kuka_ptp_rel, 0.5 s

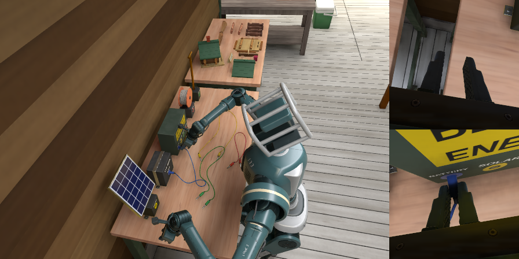R joints 82 55 -97 106 -127 60 62, 549 -247 52, 54 1 -84, 2 -100 0, 12. L joints 62 77 -66 124 -121 69 50, 464 325 111, 53 0 -85, -1 -100 -1, 27. Torso joints 386. Base. Camera 77 821 1298, 24 -68 -69, -96 -25 -9

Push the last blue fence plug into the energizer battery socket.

R: PTP_REL {A1 -0.30, A2 1.03, A3 0.29, A4 1.87, A5 -0.73, A6 0.59, A7 0.76}
R: GRIP(0.0)
L: PTP_REL {A1 -0.01, A2 0.22, A3 0.03, A4 0.30, A5 -0.03, A6 -0.04, A7 0.13}
SET_base({forward -0.1, left 0.0, turn_left 0.00})
